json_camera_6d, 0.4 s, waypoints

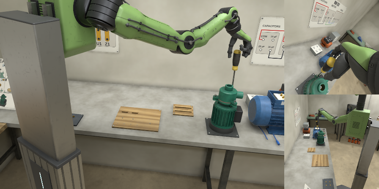R 470 -197 1230, -2 88 47, 97 -10 23, 68, tips 15 6 125, 23 88 126, 6 90 126, -10 40 66. Base. Camera 767, 2 -89 -46
{"arm": {"position": [0.470, -0.197, 1.230], "rotation": [-0.253, -0.463, 0.850, 0.967, -0.099, 0.233], "gripper": 0.068, "thumb": [0.015, 0.006, 0.125], "index": [0.023, 0.088, 0.126], "middle": [0.006, 0.090, 0.126], "ring": [-0.010, 0.040, 0.066]}, "base": [0.000, 0.000, 0.000]}

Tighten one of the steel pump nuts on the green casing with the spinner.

{"arm": {"position": [0.470, -0.197, 1.232], "rotation": [-0.254, -0.465, 0.848, 0.967, -0.101, 0.234], "gripper": 0.058, "thumb": [0.015, 0.010, 0.125], "index": [0.023, 0.084, 0.126], "middle": [0.006, 0.082, 0.126], "ring": [-0.010, 0.040, 0.066]}, "base": [0.000, 0.000, 0.000]}
